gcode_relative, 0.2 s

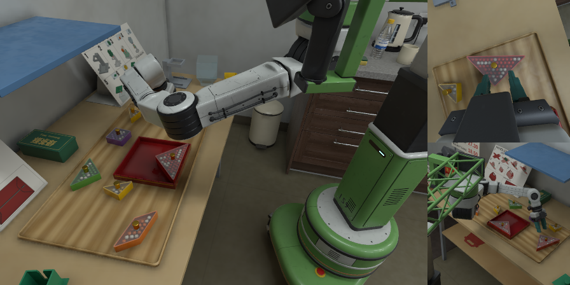R 720 -337 111, -23 -44 -87, -89 45 1, 42. Base. Camera 694 608 667, -14 -76 -63, -99 15 4

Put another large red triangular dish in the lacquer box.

G91 G1 X0.1 Y-18.0 Z-5.2 A-0.1 B-0.1 C-4.7 S42.0
